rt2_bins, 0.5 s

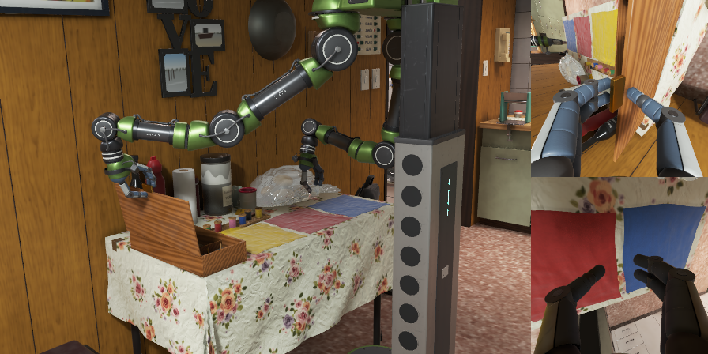R 467 -209 118, -2 -31 -95, -7 -95 31, 39, tips 0 -29 145, 12 27 147, -12 27 147. L 554 556 256, -7 -72 -69, 6 69 -72, 20, tips 0 19 145, 12 -18 147, -12 -19 146. Base. Camera -781 1546 647, 64 -74 -22, -76 -65 -3

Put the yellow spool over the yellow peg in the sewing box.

0 128 128 128 128 128 128 175 128 128 128 128 128 128 128 128 128 128 128 128 128 128 128 165 128 129 128 128 126 128 128 126 128 128 128 128
